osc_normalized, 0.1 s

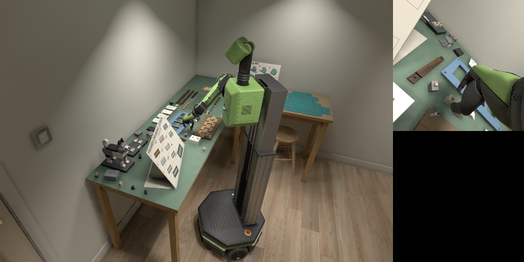R 283 -390 54, -6 -15 -99, 89 -45 1, 18, tips 15 23 124, 15 70 126, 7 43 74, -10 40 66. Base. Camera 512 1123 1072, -16 -81 -57, -98 18 2

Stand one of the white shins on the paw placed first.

[0.001, 0.002, -0.050, -0.001, 0.013, -0.001, 0.62, 0.000, 0.000, 0.000, 0.000, 0.000, 0.000, 0.000, 0.000, 0.000, 0.000, 0.000, 0.000, 0.000, 0.000, 0.000]
